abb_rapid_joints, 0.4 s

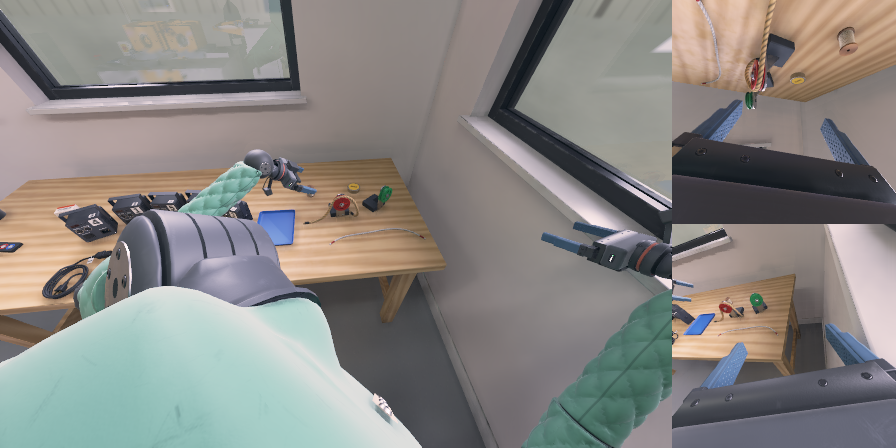R joints 27 2 -5 110 60 -91 145, 781 -23 334, 29 86 -42, 94 -34 -5, 110. L joints -40 41 50 127 64 -58 -22, 479 683 240, 77 -2 -64, 20 96 21, 110. Torso joints 800. Camera 109 66 759, 44 52 -73, 76 -65 0
T_ROB_R: MoveAbsJ [27.0,1.8,-5.4,110.1,60.1,-90.8,145.2], vmax, fine, tool0;
T_ROB_R: g_MoveTo 110.0;
T_ROB_L: MoveAbsJ [-40.2,41.1,49.6,126.9,64.5,-58.1,-22.2], vmax, fine, tool0;
T_ROB_L: g_MoveTo 110.0;
Set_torso [799.9];

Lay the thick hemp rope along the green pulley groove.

T_ROB_L: MoveAbsJ [-43.8,45.5,47.0,126.8,59.8,-55.1,-50.1], vmax, fine, tool0;
